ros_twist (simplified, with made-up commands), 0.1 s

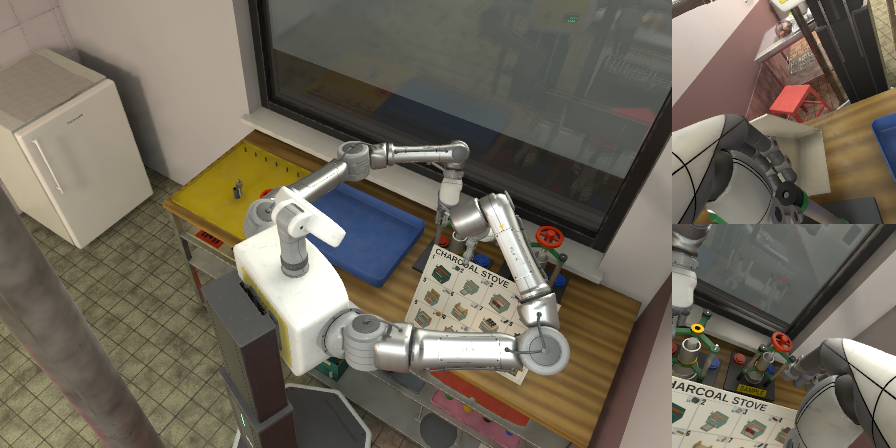R 533 -178 1254, 0 0 -100, 100 0 0, 104, tips 9 -10 133, 25 112 135, 6 113 135, -11 113 131. L 695 103 1035, 1 -2 -100, 73 68 0, 22, tips 15 -31 134, 26 -69 135, 6 -69 135, -11 -46 60. Base. Camera -335 -732 2407, 39 55 -74, 81 -58 -1

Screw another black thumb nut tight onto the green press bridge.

right_twist: {linear: {x: -0.002, y: -0.009, z: -0.001}, angular: {x: 0.00, y: 0.00, z: 0.00}}
right_gripper: {position: 0.104}
right_thumb: {thumb_x: 0.000, thumb_y: 0.000, thumb_z: 0.000}
right_index: {index_x: 0.000, index_y: 0.000, index_z: 0.000}
right_middle: {middle_x: 0.000, middle_y: 0.000, middle_z: 0.000}
right_ring: {ring_x: 0.000, ring_y: 0.000, ring_z: 0.000}
left_twist: {linear: {x: 0.000, y: -0.007, z: 0.002}, angular: {x: -0.02, y: -0.03, z: 0.61}}
left_gripper: {position: 0.011}
left_thumb: {thumb_x: 0.000, thumb_y: 0.000, thumb_z: 0.000}
left_index: {index_x: 0.000, index_y: -0.013, index_z: 0.000}
left_middle: {middle_x: 0.000, middle_y: 0.000, middle_z: 0.000}
left_ring: {ring_x: 0.000, ring_y: 0.000, ring_z: 0.000}
cmd_vel: {linear: {x: 0.000, y: 0.000}, angular: {z: 0.00}}
